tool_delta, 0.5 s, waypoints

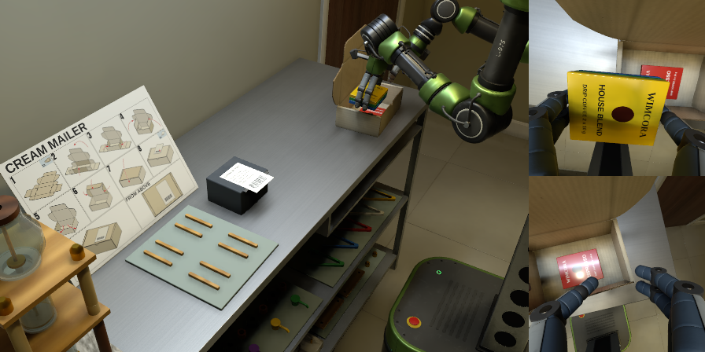R 412 754 1562, -24 89 38, 64 -15 76, 48, tips 0 -33 146, 12 32 146, -12 32 146. L 304 761 1424, -12 99 6, 51 0 86, 96, tips 0 57 146, 12 -57 147, -12 -56 147. Base. Camera 891, 0 59 80, 100 0 0

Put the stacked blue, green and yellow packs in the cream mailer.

R500499500499499499501t500499500i500500500m500500500 L500499499500500500485t500496500i500503501m500503500 B499487502
